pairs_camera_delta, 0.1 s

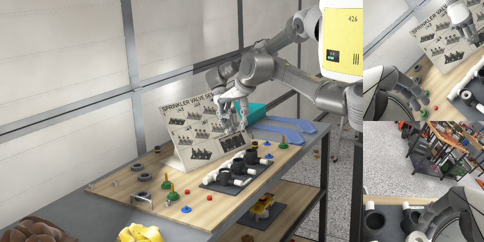R 202 34 1725, 7 95 30, 21 28 -94, 30, tips 14 26 134, 26 72 136, 6 72 135, -11 47 60. L 174 14 1340, 7 95 30, 64 19 -75, 54, tips 13 -16 134, 26 -85 136, 7 -86 135, -11 -43 71. Base. Camera 741, -7 -95 -30

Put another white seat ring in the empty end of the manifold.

R: position x=+28 y=+29 z=-9 rotation rx=-0.3 ry=-4.4 rz=-1.5 grip=-15 thumb thumb_x=+1 thumb_y=+12 thumb_z=-2 index index_x=-1 index_y=-8 index_z=-3 middle middle_x=+1 middle_y=-2 middle_z=-1 ring ring_x=+0 ring_y=+0 ring_z=+0 | L: position x=+0 y=+0 z=+0 grip=-1 thumb thumb_x=+0 thumb_y=+0 thumb_z=+0 index index_x=+0 index_y=+0 index_z=+0 middle middle_x=+0 middle_y=+0 middle_z=+0 ring ring_x=+0 ring_y=+0 ring_z=+0 | base forward=+0 left=+0 turn_left=+0.0
